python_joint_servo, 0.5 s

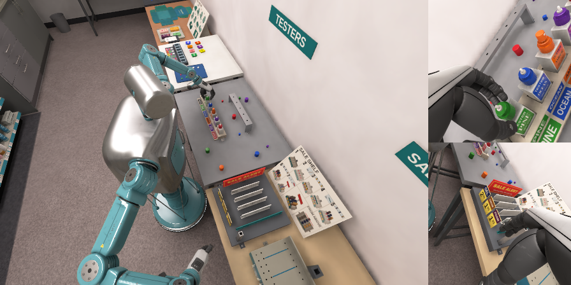R joints 124 116 -114 108 113 -81 -67, 280 -484 188, 0 0 -100, 51 86 0, 96, tips 15 -12 123, 21 106 124, 4 106 125. L joints 76 121 -107 113 107 -19 -29, 247 555 98, -1 0 -100, -100 4 1, 35, tips 15 -21 124, 24 -71 126, 7 -72 125. Torso joints 341. Base. Camera 355 -535 1114, -4 56 -83, 100 4 -2
right.servo_j([2.170, 2.020, -1.983, 1.878, 1.972, -1.408, -1.167])
right.gripper.move(0.096)
right.move_thumb(0.015, -0.012, 0.123)
right.move_index(0.021, 0.106, 0.124)
right.move_middle(0.004, 0.106, 0.125)
left.servo_j([1.319, 2.120, -1.875, 1.973, 1.868, -0.333, -0.507])
left.gripper.move(0.035)
left.move_thumb(0.015, -0.021, 0.124)
left.move_index(0.024, -0.071, 0.126)
left.move_middle(0.007, -0.072, 0.125)
torso.move(0.341)
base.move(0.000, 0.000, 0.000)

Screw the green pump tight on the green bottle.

right.servo_j([2.170, 2.020, -1.985, 1.877, 1.972, -1.407, -1.168])
left.servo_j([1.302, 2.137, -1.881, 2.081, 1.106, -0.315, 0.441])
left.gripper.move(0.036)
